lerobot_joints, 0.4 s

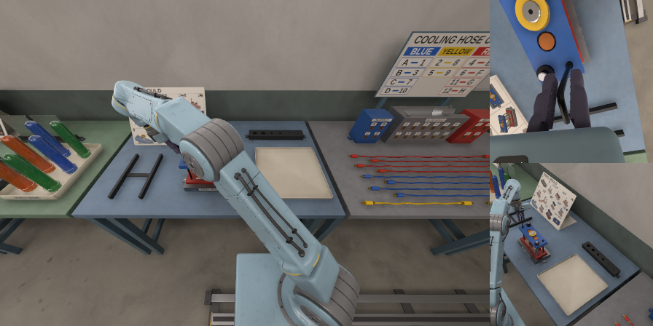R joints -52 45 -2 51 -58 131 -79, 450 423 226, -6 -40 -92, -99 15 0, 17. Torso joints 430. Base. Head 0 47. Camera 20 185 617, 68 0 -73, 0 -100 0
{"j1.pos": -52.0, "j2.pos": 45.1, "j3.pos": -1.8, "j4.pos": 51.5, "j5.pos": -58.5, "j6.pos": 130.7, "j7.pos": -78.9, "grip.pos": 24, "t1.pos": 430.2, "forward.pos": 0.0, "left.pos": 0.0, "turn_left.pos": 0.0, "pan.pos": 0.0, "tilt.pos": 47.0}

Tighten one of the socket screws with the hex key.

{"j1.pos": -52.4, "j2.pos": 48.2, "j3.pos": -3.0, "j4.pos": 45.7, "j5.pos": -61.4, "j6.pos": 135.7, "j7.pos": -83.3, "grip.pos": 11, "t1.pos": 430.2, "forward.pos": 0.0, "left.pos": 0.1, "turn_left.pos": 0.0, "pan.pos": -0.1, "tilt.pos": 47.0}
